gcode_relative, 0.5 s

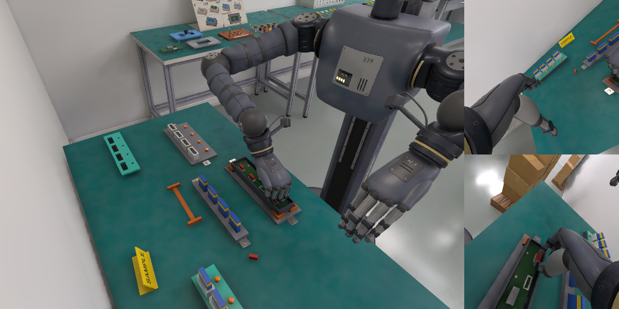R 470 40 45, 0 0 -100, 13 99 0, 7, tips 15 30 124, 15 61 125, 6 44 64, -10 41 58, -22 41 52. L 504 276 225, 0 0 -100, -97 22 0, 96, tips 15 12 123, 21 -106 124, 4 -106 125, -13 -107 122, -28 -104 102. Base. Camera 919 356 646, -51 -57 -64, -75 66 1

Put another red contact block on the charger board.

T1 G91 G1 X0.0 Y0.1 Z-1.6 A0.0 B0.0 C0.0 S0.0
